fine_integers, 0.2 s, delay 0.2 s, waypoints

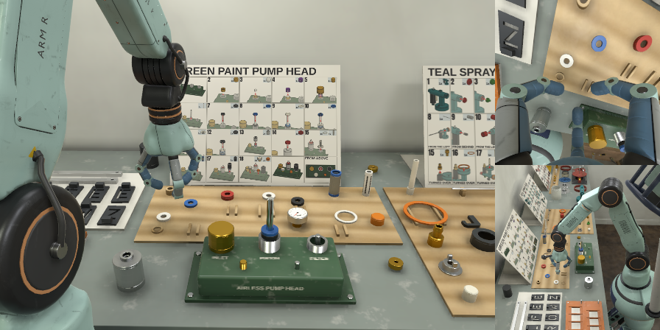R 379 -77 84, 0 -1 -100, -15 -99 1, 44, tips 0 -30 132, 26 15 133, -26 15 133. Base. Camera -334 -246 501, 89 3 -45, 3 -100 0
37869,-7698,8408,31197,-2298,54,4421,0,-3000,13240,2620,1489,13266,-2610,1516,13278,0,0,0

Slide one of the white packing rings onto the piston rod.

39790,-4970,5408,31352,-801,120,4392,0,-3066,13234,2598,1450,13253,-2623,1514,13270,-49,15,-4
